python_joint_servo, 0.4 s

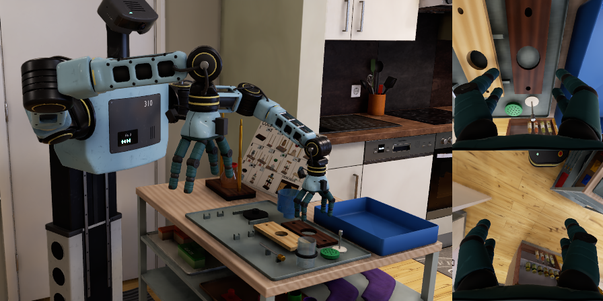R joints 122 40 -108 80 113 -98 -53, 524 -231 1214, 0 0 -100, 0 100 0, 112, tips 19 -66 131, 19 66 131, -19 66 131, -19 -66 131. L joints 87 80 -111 86 -89 65 70, 426 498 909, 0 0 -100, 45 89 0, 88, tips 18 52 132, 19 -52 131, -19 -52 131, -19 52 131. Torso joints 783. Base. Camera 1141 -1034 1509, -56 80 -23, 82 58 3
right.servo_j([2.126, 0.703, -1.880, 1.391, 1.968, -1.708, -0.920])
right.gripper.move(0.112)
right.move_thumb(0.019, -0.066, 0.131)
right.move_index(0.019, 0.066, 0.131)
right.move_middle(-0.019, 0.066, 0.131)
right.move_ring(-0.019, -0.066, 0.131)
left.servo_j([1.513, 1.389, -1.940, 1.509, -1.560, 1.142, 1.224])
left.gripper.move(0.088)
left.move_thumb(0.018, 0.052, 0.132)
left.move_index(0.019, -0.052, 0.131)
left.move_middle(-0.019, -0.052, 0.131)
left.move_ring(-0.019, 0.052, 0.131)
torso.move(0.783)
base.move(0.000, 0.000, 0.000)

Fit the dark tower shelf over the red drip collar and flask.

right.servo_j([2.125, 0.702, -1.880, 1.390, 1.968, -1.708, -0.921])
left.servo_j([1.460, 1.346, -1.957, 1.455, -1.540, 1.076, 1.220])
